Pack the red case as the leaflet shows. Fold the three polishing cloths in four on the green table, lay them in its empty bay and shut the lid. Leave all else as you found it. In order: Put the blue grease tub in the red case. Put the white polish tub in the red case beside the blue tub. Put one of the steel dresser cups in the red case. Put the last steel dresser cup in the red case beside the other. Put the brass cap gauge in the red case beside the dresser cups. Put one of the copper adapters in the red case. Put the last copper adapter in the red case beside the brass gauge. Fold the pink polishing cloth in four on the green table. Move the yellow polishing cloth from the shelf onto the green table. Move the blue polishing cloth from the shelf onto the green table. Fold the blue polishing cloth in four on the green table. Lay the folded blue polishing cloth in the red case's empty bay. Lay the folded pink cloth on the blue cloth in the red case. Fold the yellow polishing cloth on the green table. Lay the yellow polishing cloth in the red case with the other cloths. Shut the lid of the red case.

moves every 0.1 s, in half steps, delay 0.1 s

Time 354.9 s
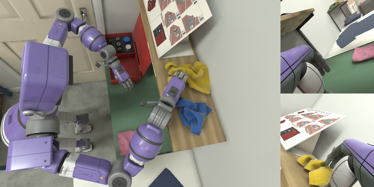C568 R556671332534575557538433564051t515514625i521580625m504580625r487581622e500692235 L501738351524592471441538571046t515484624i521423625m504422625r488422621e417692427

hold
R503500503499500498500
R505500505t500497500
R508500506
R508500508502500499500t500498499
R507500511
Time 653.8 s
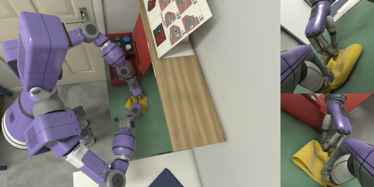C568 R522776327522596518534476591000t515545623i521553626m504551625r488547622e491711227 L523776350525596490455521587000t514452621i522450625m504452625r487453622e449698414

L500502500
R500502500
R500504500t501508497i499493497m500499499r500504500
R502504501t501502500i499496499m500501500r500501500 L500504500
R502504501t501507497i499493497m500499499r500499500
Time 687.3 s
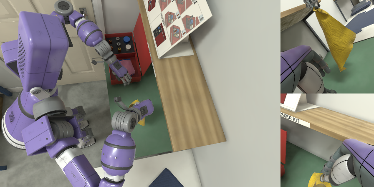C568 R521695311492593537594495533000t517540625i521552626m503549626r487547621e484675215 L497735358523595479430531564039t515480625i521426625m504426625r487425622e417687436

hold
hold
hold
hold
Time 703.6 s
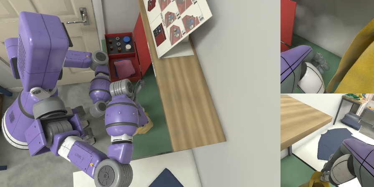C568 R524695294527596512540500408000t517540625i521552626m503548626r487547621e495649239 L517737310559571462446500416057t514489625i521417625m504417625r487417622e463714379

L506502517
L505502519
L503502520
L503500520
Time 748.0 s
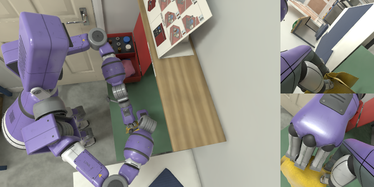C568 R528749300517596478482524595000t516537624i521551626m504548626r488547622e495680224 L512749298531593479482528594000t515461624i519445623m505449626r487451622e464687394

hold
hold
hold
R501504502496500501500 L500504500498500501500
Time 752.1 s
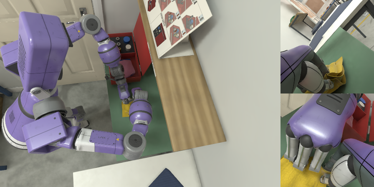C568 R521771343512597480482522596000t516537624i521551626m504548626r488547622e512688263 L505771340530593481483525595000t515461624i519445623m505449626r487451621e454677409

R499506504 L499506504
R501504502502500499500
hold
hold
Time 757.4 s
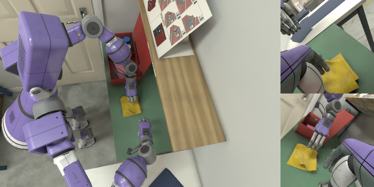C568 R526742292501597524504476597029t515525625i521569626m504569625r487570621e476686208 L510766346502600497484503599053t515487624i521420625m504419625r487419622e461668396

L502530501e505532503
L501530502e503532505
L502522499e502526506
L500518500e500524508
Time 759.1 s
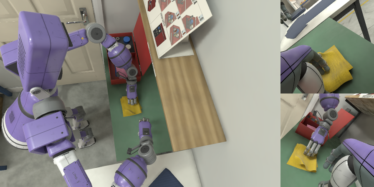C568 R526742292501597524504476597029t515525625i521569626m504569625r487570621e476686208 L510776347501600497485503599053t515487624i521420625m504419625r487419622e462680399

L501508502e497510505
L501506502e499512504
L498506501501500502500e497512505
L498508501e497512505
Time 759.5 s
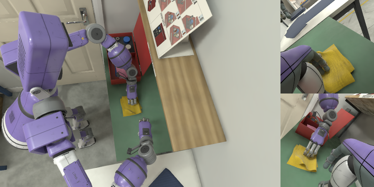C568 R526742292501597524504476597029t515525625i521569626m504569625r487570621e476686208 L510777347500600497485503599053t515487624i521420625m504419625r487419622e461682400

L500500500500500500500e501498498
Li500499500
hold
hold
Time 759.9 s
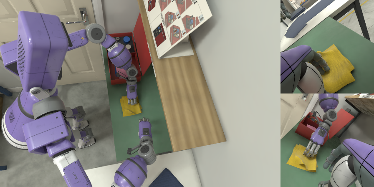C568 R526742292501597524504476597029t515525625i521569626m504569625r487570621e476686208 L510777347500600497485503599053t515488624i521419625m504419625r487419622e461682400

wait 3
L500504500
hold
L500506500
hold
Lt500499500
hold
Lm500499500
Lm500499501
Lt500499501
hold
Lt500496500i500503500m500503500r500503500
Lt500495500i500505500m500505500r500505500
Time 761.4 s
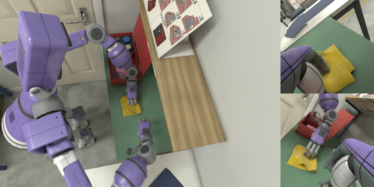C568 R526742292501597524504476597029t515525625i521569626m504569625r487570621e476686208 L510777347500600497485503599053t515487625i521420625m504420625r487419622e461682399

Li500505500m500505500r500505500
Li500505500m500505500r500505500
Lt500495500i500505500m500505500r500505500
L500508500500500500500i500505500m500505500r500505500
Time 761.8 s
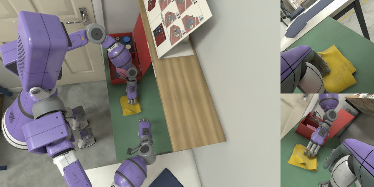C568 R526742292501597524504476597029t515525625i521569626m504569625r487570621e476686208 L510777347500600498485502599044t515486625i521427625m504427625r487427622e461682399

Lt500494499i500505500m500505500r500505500
Li500505500m500505500r500505500
L498506501t500494500i500505500m500505500r500505500
Lt500495500i500505500m500505500r500505500
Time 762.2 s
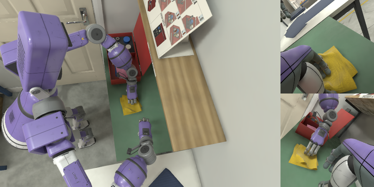C568 R526742292501597524504476597029t515525625i521569626m504569625r487570621e476686208 L510777346500600497485503599034t515481624i521431625m504432625r487433622e461682399

L499508502t500495500i500505500m500505500r500505500
Lt500495500i500505500m500505500r500505500
Lt500495500i500505500m500505500r500505500
Lt500495500i500506500m500505500r500505500
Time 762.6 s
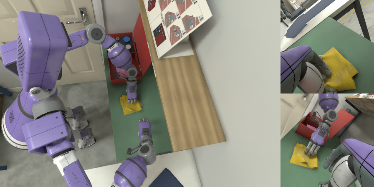C568 R526742292501597524504476597029t515525625i521569626m504569625r487570621e476686208 L510777346500600497485503599024t515476624i521435626m504438625r487439622e461682400

L499506502t500494500i500506500m500505500r500505500
Lt500494500i500501500m500505500r500505500
L499508502t500494500m500505500r500505500
Lt500494500m500506500r500505500
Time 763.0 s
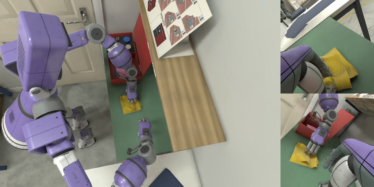C568 R526742292501597524504476597029t515525625i521569626m504569625r487570621e476686208 L510776346500600497485503599015t516471625i521438626m504443626r487446622e461682400

Lt499493500m500501500r500505500
Lt499492499r500506500
Lt499491499
L500508500t500487496i500507498m500505498r500497500
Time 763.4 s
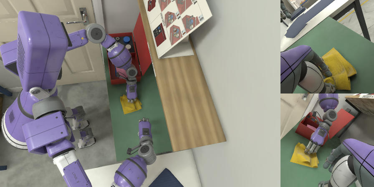C568 R526742292501597524504476597029t515525625i521569626m504569625r487570621e476686208 L510776347500600497485503599012t515467625i521437626m504443626r487452622e461681400

L500506500t502473489i500515495m500510496
Lt504462480i499522491m501514494r500497500
L500506500t505465480i499520491m501512494
hold
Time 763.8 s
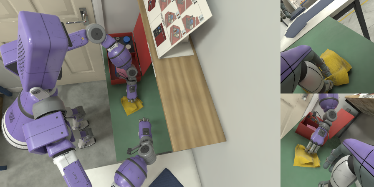C568 R526742292501597524504476597029t515525625i521569626m504569625r487570621e476686208 L510777347500600498485503599000t516459623i522443624m504447625r487448622e461682400

hold
Lm501512494r500501500
L498508499
hold
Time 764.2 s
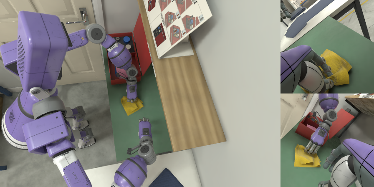C568 R526742292501597524504476597029t515525625i521569626m504569625r487570621e476686208 L511777347501600498485503599000t517459623i524443624m506446625r487449622e461682399

Lt503466481
L498506499
hold
hold
L498508501
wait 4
L498506499
hold
Lm498513494
L498508501
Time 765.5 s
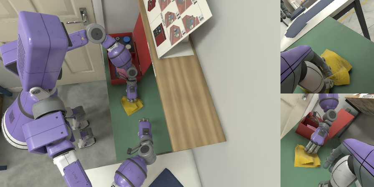C568 R526742292501597524504476597029t515525625i521569626m504569625r487570621e476686208 L510777347500600498485503599000t517459623i524443624m505446625r487449622e461682399

hold
Li496520491r500501500
hold
hold
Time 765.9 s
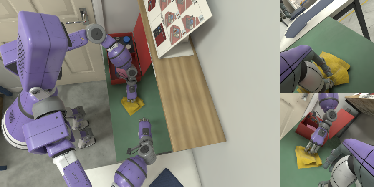C568 R526742292501597524504476597029t515525625i521569626m504569625r487570621e476686208 L510777347500600497485503599000t516458623i521443624m501448625r487450622e461682399

Lt505465481
L500506500
L500502500t505465480i499521490
L500496500i499522490m504512494r500501500
L499488498e496496507
L499478498m502514493e494492510
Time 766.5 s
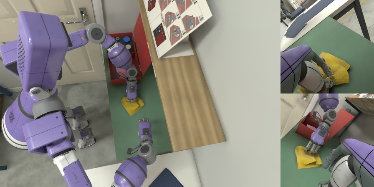C568 R526742292501597524504476597029t515525625i521569626m504569625r487570621e476686208 L510776347500600498485502599000t518458623i524443625m505447626r487451622e461681400

L501474498e494486508
L503472497e495484505
L501472498e494486508
L501472498e497488505
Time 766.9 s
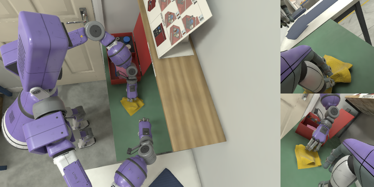C568 R526742292501597524504476597029t515525625i521569626m504569625r487570621e476686208 L511770346500600498485502599000t519458623i524443625m509447626r487451622e460678402

L501472498e495486505
L501474498e495488505
L501482498e495494505
L502490499e497500505
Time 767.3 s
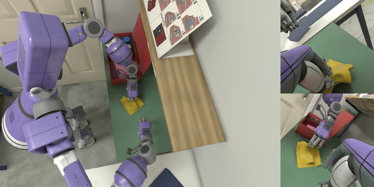C568 R526742292501597524504476597029t515525625i521569626m504569625r487570621e476686208 L511764346500600498485502599000t519458623i524443625m509447626r487451622e459675403

hold
L500498500
hold
hold
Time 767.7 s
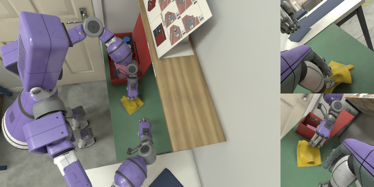C568 R526742292501597524504476597029t515525625i521569626m504569625r487570621e476686208 L511764346500600498485502599000t519458623i524443625m509447626r487451622e458675403

hold
L498496501
L499490502498500501500e494504510
L498482507498502501500e488506518
L497476511498504499500
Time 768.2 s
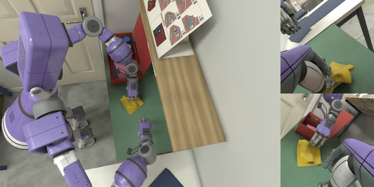C568 R526742292501597524504476597029t515525625i521569626m504569625r487570621e476686208 L511762346500600497485503599000t519458623i524443625m509447626r487451622e457676405

L495472512496504499500
L495470512496504499500
L494470516496506499500
L493474522494506500500
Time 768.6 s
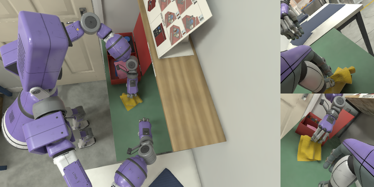C568 R526742292501597524504476597029t515525625i521569626m504569625r487570621e476686208 L510756348501600494489506599000t519458623i524443625m509447626r487451622e454674409

L491478527494504502500
L490480534494504502500
L491482536494506500500
L489484538494506500500
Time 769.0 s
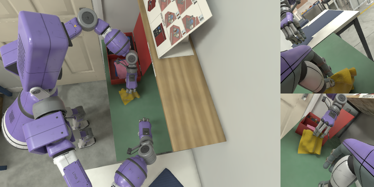C568 R526742292501597524504476597029t515525625i521569626m504569625r487570621e476686208 L508751355500599490492510599000t519458623i524443625m509447626r487451622e450674414

L489484538494504500500
L490486534494504500500m496513493
L492490525496504501500
L496492516498502501500
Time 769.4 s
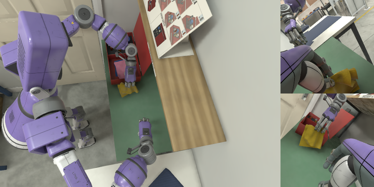C568 R526742292501597524504476597029t515525625i521569626m504569625r487570621e476686208 L506748362501599485496515599000t518458623i524443625m504447626r487451622e446675418

L498496507m503513493
Lm503509495
Lt503467480
Lm501510495
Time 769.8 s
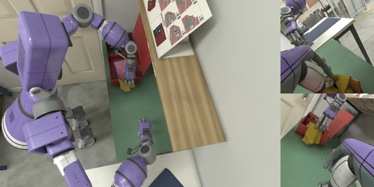C568 R526742292501597524504476597029t515525625i521569626m504569625r487570621e476686208 L505747363500599485496515599000t519456623i525443625m506450624r487451622e445675419

hold
hold
hold
hold
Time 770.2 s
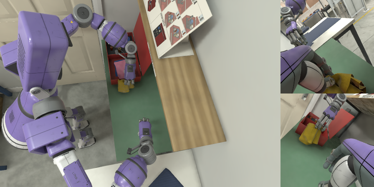C568 R526742292501597524504476597029t515525625i521569626m504569625r487570621e476686208 L505747363500599485496515599000t520456623i525443625m508451625r487451622e445675419

hold
hold
hold
hold
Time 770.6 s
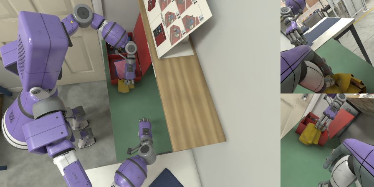C568 R526742292501597524504476597029t515525625i521569626m504569625r487570621e476686208 L505747363500599485496515599000t520456623i525443625m508451625r487451622e445675419

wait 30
Lm497501498r500493500
Lm499492500r502492500
Lt501467480m498492500r501492500
Lm499492500r501492499
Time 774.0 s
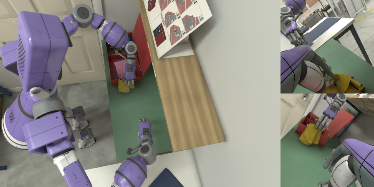C568 R526742292501597524504476597029t515525625i521569626m504569625r487570621e476686208 L505747363500599485496515599000t518452621i525441625m506445624r489443622e445675419

Lm499491500r500492499
Lm499490500r500491500
Lm500489501r499489501
Lm500491501r499490501
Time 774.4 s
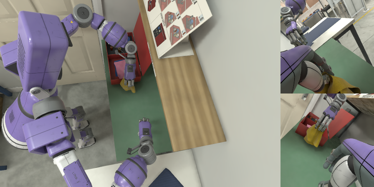C568 R526742292501597524504476597029t515525625i521569626m504569625r487570621e476686208 L505747363500599485496515599000t511441616i524445624m504430625r488430622e445675419

hold
hold
hold
hold
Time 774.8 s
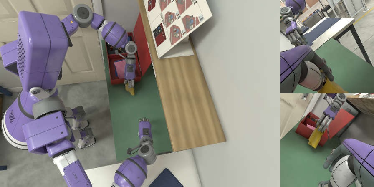C568 R526742292501597524504476597029t515525625i521569626m504569625r487570621e476686208 L505747363500599485496515599000t509438614i523450622m504426625r488426622e445675419

hold
hold
hold
hold
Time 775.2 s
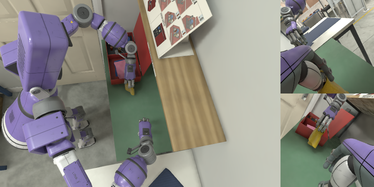C568 R526742292501597524504476597029t515525625i521569626m504569625r487570621e476686208 L505747363500599485496515599000t509438613i523450622m504426625r488426622e445675419

hold
hold
hold
hold
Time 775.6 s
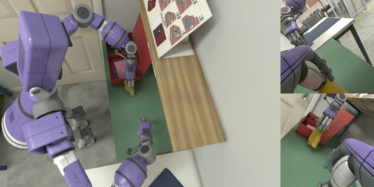C568 R526742292501597524504476597029t515525625i521569626m504569625r487570621e476686208 L505747363500599485496515599000t509438613i523450622m504426625r488426622e445675419

hold
hold
hold
hold
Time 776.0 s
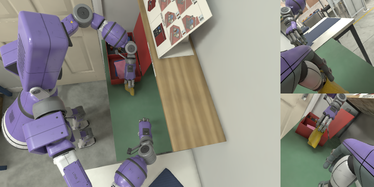C568 R526742292501597524504476597029t515525625i521569626m504569625r487570621e476686208 L505747363500599485496515599000t509438613i523450622m504426625r488426622e445675419

hold
R500500494 L503500495
R503498487 L503500489
R505498478 L506500476
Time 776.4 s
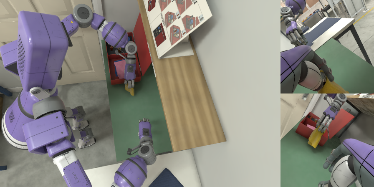C568 R526742291501597524504476597029t515525625i521569626m504569625r487570621e475686208 L506747362500599485496515599000t509438613i523450622m504426625r488426622e446675418

R505498472498500501500 L508500467500498500500
R505496466 L509500463
R507496463 L509500463500498500500
R507496463 L511500462
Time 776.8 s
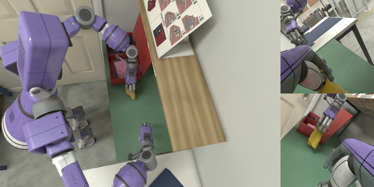C568 R528741283501597523504477597029t515525625i521569626m504569625r487570621e472685206 L507747354500599485495515599000t509438613i523450622m504426625r488426622e449674415

R507496463498500499500 L511500462500498500500
R507496463 L510500460500496500500
R507498463498500501500 L510500460
R507496463 L510500460499498498500
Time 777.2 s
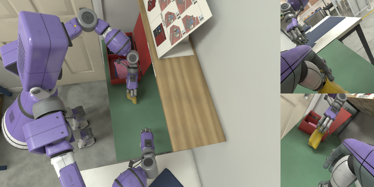C568 R529740276501598522504478598029t515525625i521569626m504569625r487570621e470685204 L509747346500599485493515599000t509438613i523450622m504426625r488426622e453674411

R506496467 L511500462
R504498476498500501500 L511500462500498500500
R502500485 L509500463502496499500
L511500462
